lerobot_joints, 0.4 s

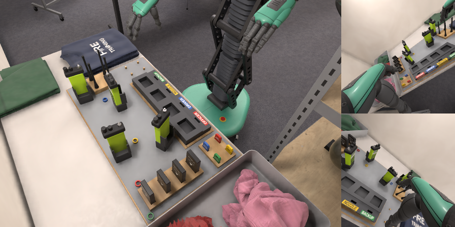R joints 79 16 -91 78 -135 69 -108, 568 22 288, 0 0 -100, 100 0 0, 96, tips 15 -12 123, 21 106 124, 4 106 125, -13 107 122, -28 104 102. L joints -8 53 23 127 53 -85 17, 397 379 369, 0 0 -100, -100 -1 0, 96, tips 15 12 123, 21 -106 124, 4 -106 125, -13 -107 122, -28 -104 102. Torso joints 453. Base. Camera 963 710 786, -37 -50 -79, -80 60 0
{"right_j1.pos": 78.7, "right_j2.pos": 15.7, "right_j3.pos": -90.9, "right_j4.pos": 78.1, "right_j5.pos": -135.0, "right_j6.pos": 69.1, "right_j7.pos": -108.5, "right_grip.pos": 100, "right_thumb_x.pos": 14.9, "right_thumb_y.pos": -12.0, "right_thumb_z.pos": 123.1, "right_index_x.pos": 21.1, "right_index_y.pos": 105.6, "right_index_z.pos": 124.2, "right_middle_x.pos": 3.9, "right_middle_y.pos": 106.3, "right_middle_z.pos": 125.3, "right_ring_x.pos": -12.6, "right_ring_y.pos": 106.7, "right_ring_z.pos": 121.6, "right_little_x.pos": -28.2, "right_little_y.pos": 104.4, "right_little_z.pos": 102.2, "left_j1.pos": -7.7, "left_j2.pos": 52.6, "left_j3.pos": 23.2, "left_j4.pos": 126.6, "left_j5.pos": 52.8, "left_j6.pos": -85.2, "left_j7.pos": 16.8, "left_grip.pos": 100, "left_thumb_x.pos": 15.0, "left_thumb_y.pos": 12.0, "left_thumb_z.pos": 123.1, "left_index_x.pos": 21.1, "left_index_y.pos": -105.7, "left_index_z.pos": 124.2, "left_middle_x.pos": 4.0, "left_middle_y.pos": -106.2, "left_middle_z.pos": 125.3, "left_ring_x.pos": -12.6, "left_ring_y.pos": -106.9, "left_ring_z.pos": 121.5, "left_little_x.pos": -28.2, "left_little_y.pos": -104.4, "left_little_z.pos": 102.2, "t1.pos": 452.7, "forward.pos": 0.0, "left.pos": 0.0, "turn_left.pos": 0.0}

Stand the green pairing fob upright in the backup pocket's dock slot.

{"right_j1.pos": 78.7, "right_j2.pos": 15.7, "right_j3.pos": -90.9, "right_j4.pos": 78.0, "right_j5.pos": -134.8, "right_j6.pos": 69.0, "right_j7.pos": -108.6, "right_grip.pos": 100, "right_thumb_x.pos": 14.9, "right_thumb_y.pos": -12.0, "right_thumb_z.pos": 123.1, "right_index_x.pos": 21.1, "right_index_y.pos": 105.6, "right_index_z.pos": 124.3, "right_middle_x.pos": 3.9, "right_middle_y.pos": 106.3, "right_middle_z.pos": 125.3, "right_ring_x.pos": -12.6, "right_ring_y.pos": 106.7, "right_ring_z.pos": 121.6, "right_little_x.pos": -28.2, "right_little_y.pos": 104.3, "right_little_z.pos": 102.2, "left_j1.pos": -7.4, "left_j2.pos": 52.8, "left_j3.pos": 22.9, "left_j4.pos": 126.5, "left_j5.pos": 52.8, "left_j6.pos": -85.3, "left_j7.pos": 17.0, "left_grip.pos": 100, "left_thumb_x.pos": 15.0, "left_thumb_y.pos": 12.0, "left_thumb_z.pos": 123.1, "left_index_x.pos": 21.1, "left_index_y.pos": -105.7, "left_index_z.pos": 124.2, "left_middle_x.pos": 4.0, "left_middle_y.pos": -106.2, "left_middle_z.pos": 125.3, "left_ring_x.pos": -12.6, "left_ring_y.pos": -106.9, "left_ring_z.pos": 121.5, "left_little_x.pos": -28.2, "left_little_y.pos": -104.4, "left_little_z.pos": 102.2, "t1.pos": 452.7, "forward.pos": 51.9, "left.pos": -19.2, "turn_left.pos": -0.4}
